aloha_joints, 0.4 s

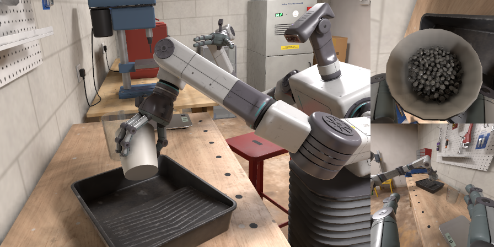R joints 50 51 33 110 -57 86 -120, 464 -340 319, 44 90 -7, 90 -43 13, 126, tips 0 -75 146, 12 74 147, -12 74 147. L joints 123 38 -72 77 -121 102 -113, 776 265 150, 50 31 -81, -63 -51 -58, 79, tips 0 49 145, 12 -46 147, -12 -46 147. Torso joints 88. Camera 732 981 477, -10 -93 -34, -99 12 -6
[2.145, 0.657, -1.265, 1.342, -2.113, 1.778, -1.966, 0.62, 0.000, 0.049, 0.145, 0.012, -0.046, 0.147, -0.012, -0.046, 0.147, 0.870, 0.894, 0.570, 1.927, -0.999, 1.502, -2.090, 1.00, 0.000, -0.075, 0.146, 0.012, 0.074, 0.147, -0.012, 0.074, 0.147, 0.088]

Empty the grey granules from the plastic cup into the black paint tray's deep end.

[2.195, 0.631, -1.403, 1.209, -2.300, 1.759, -2.144, 0.51, 0.000, 0.033, 0.144, 0.012, -0.034, 0.146, -0.012, -0.034, 0.146, 0.869, 0.893, 0.572, 1.928, -0.999, 1.503, -2.090, 1.00, 0.000, -0.075, 0.146, 0.012, 0.074, 0.147, -0.012, 0.074, 0.147, 0.088]
